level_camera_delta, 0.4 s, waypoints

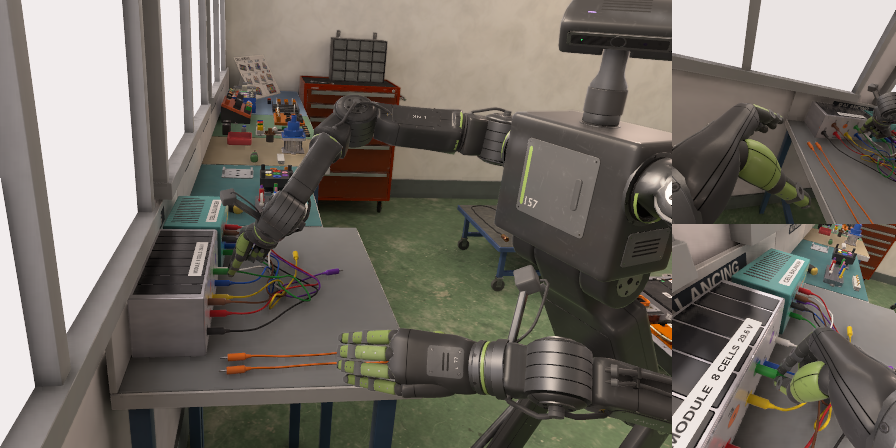R -187 518 1044, -45 89 -5, -12 -1 99, 0, tips 14 40 124, 16 56 126, 6 45 63, -10 42 56, -22 42 51. L 92 411 620, -34 53 77, 94 23 26, 96, tips 15 12 123, 21 -106 124, 4 -106 125, -13 -107 122, -28 -104 102. Base. Camera 602, 2 36 93, 100 -6 0

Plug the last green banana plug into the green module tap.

R492499496499498501500t504526488i506469484m500500500r499501500l500500500 L500500500500500500500 B500500500
